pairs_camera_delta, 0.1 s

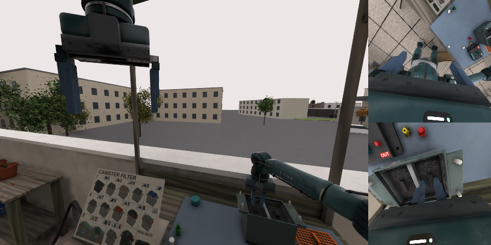R 332 366 558, 0 99 13, -94 -4 33, 22. L -113 -28 208, 0 99 14, 96 -4 29, 110. Base. Camera 608, 0 -99 -14

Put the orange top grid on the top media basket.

R: position x=+16 y=-26 z=-35 rotation rx=+0.0 ry=+11.4 rz=+1.6 | L: position x=+0 y=+0 z=+0 | base forward=+0 left=+0 turn_left=+0.0
